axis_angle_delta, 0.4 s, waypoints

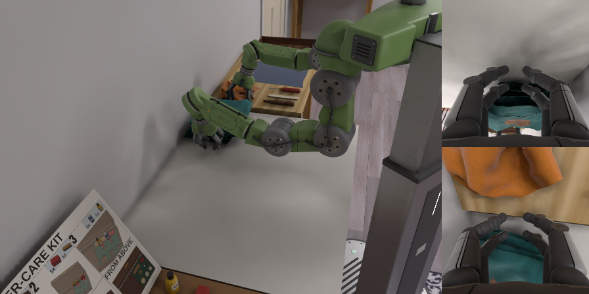R 735 67 48, 24 19 -95, -74 -59 -31, 26, tips 18 -21 147, 18 21 146, -18 21 147, -18 -21 146. L 535 335 43, 22 -30 -93, 78 62 -2, 22, tips 18 19 147, 18 -19 147, -18 -19 147, -18 19 146. Base. Camera -579 984 916, 70 -43 -57, -56 -83 -5

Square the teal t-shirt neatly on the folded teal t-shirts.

right position: 0.0 -0.4 0.0; thumb: 0.0 0.0 0.0; index: 0.0 0.0 0.0; middle: 0.0 -0.1 0.0; ring: 0.0 0.0 0.0
left position: -0.4 0.3 0.1; rotation: 0.49 0.87 -0.04 0.1; gripper: 2.2; thumb: 0.0 0.0 0.0; index: 0.0 0.0 0.0; middle: 0.0 -0.1 0.0; ring: 0.0 0.0 0.0
base: 0.0 0.0 0.0
